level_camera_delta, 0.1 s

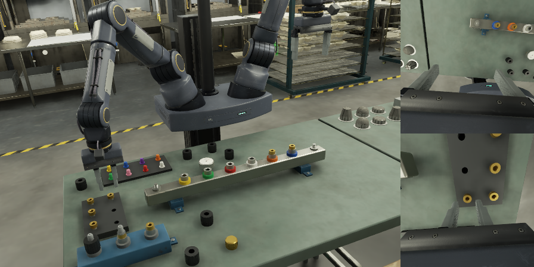R -314 545 872, 0 100 0, -94 0 -35, 33. L 350 251 1142, 0 100 0, -94 0 -35, 110. Base. Camera 1437, -3 41 91, 100 7 0

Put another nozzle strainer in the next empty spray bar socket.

R500504500 L500500500500500500500 B500500500
